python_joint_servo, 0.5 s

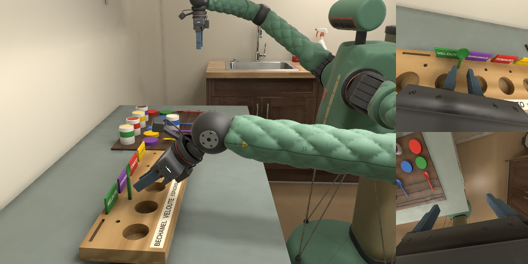R joints 133 46 -109 102 -60 97 -127, 703 -230 294, 0 0 -100, 0 -100 0, 110. L joints 113 90 -108 99 91 -44 0, 771 717 74, 77 -13 -63, -16 -99 0, 24. Torso joints 476. Base. Camera 595 1368 429, 7 -94 -34, -100 -7 -1
right.servo_j([2.316, 0.808, -1.898, 1.786, -1.039, 1.690, -2.215])
right.gripper.move(0.110)
left.servo_j([1.968, 1.569, -1.881, 1.729, 1.588, -0.762, -0.007])
left.gripper.move(0.024)
torso.move(0.476)
base.move(0.000, 0.000, 0.000)

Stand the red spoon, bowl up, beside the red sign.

right.servo_j([2.314, 0.806, -1.899, 1.784, -1.040, 1.689, -2.216])
left.servo_j([1.981, 1.553, -1.784, 1.887, 1.513, -1.083, 0.226])
left.gripper.move(0.028)
base.move(0.000, 0.000, -0.001)
